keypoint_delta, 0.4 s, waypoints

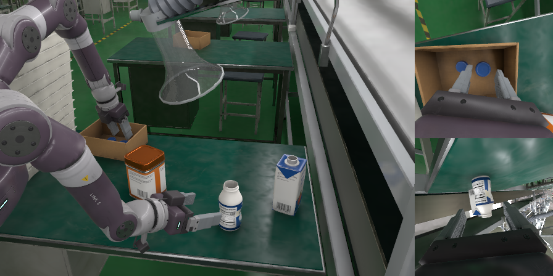R -14 554 669, 71 37 59, -64 0 77, 84. L -298 594 1122, 16 96 23, 85 -1 -52, 52. Camera 653, 0 48 88, 100 0 0

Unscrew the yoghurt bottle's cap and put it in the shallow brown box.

R500500499 L491433489524500483477502514
